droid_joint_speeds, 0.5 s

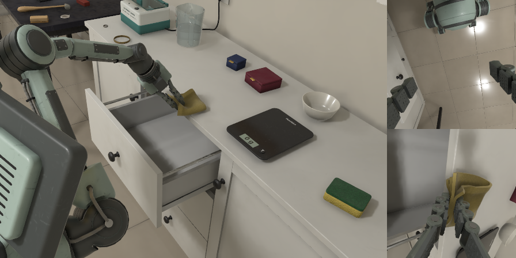R joints 139 -6 122 100 13 36 -44, 428 -628 824, -6 -59 -81, -9 -80 59, 9. L joints 153 10 -97 83 -29 101 -104, 328 -62 1042, 0 0 -100, 0 100 0, 116. Torso joints 135. Camera -381 -66 1490, 62 -49 -62, -58 -81 6

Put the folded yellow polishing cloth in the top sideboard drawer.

[0.14, -0.08, 0.05, -0.02, -0.14, 0.13, 0.06, 1.00, 0.00, 0.00, 0.00, 0.00, 0.00, 0.00, 0.00, 0.00, 0.001]
